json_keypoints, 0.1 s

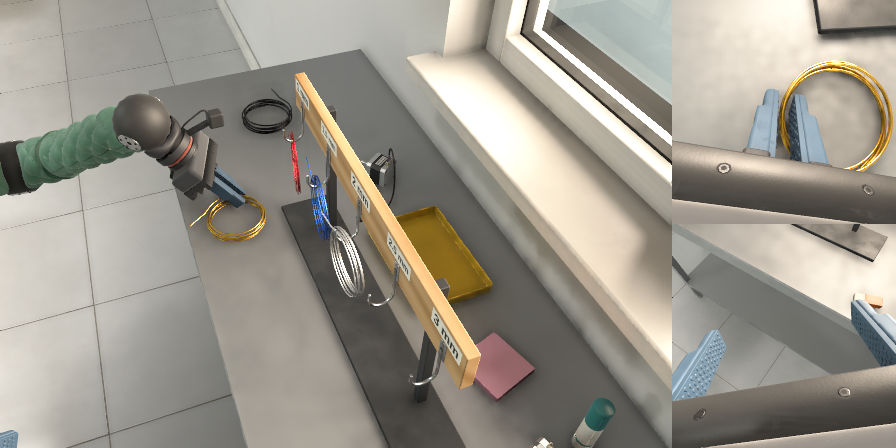R 670 -175 222, 52 59 -62, 82 -54 17, 110. L 796 387 16, 62 -2 -79, -4 -100 0, 11. Base. Camera 906 -415 755, 6 70 -72, 100 -8 0
{"right": {"points": [607.5, -245.8, 295.7, 616.3, -139.6, 210.4, 723.3, -209.7, 233.1]}, "left": {"points": [722.0, 389.9, 109.9, 795.6, 371.3, 15.6, 796.8, 402.7, 15.6]}, "base": [0.0, 0.0, 0.000]}

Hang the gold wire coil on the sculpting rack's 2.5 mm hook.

{"right": {"points": [607.6, -245.4, 295.8, 616.4, -139.3, 210.4, 723.4, -209.4, 233.2]}, "left": {"points": [723.3, 390.0, 107.6, 796.5, 372.4, 13.0, 797.6, 401.8, 13.0]}}
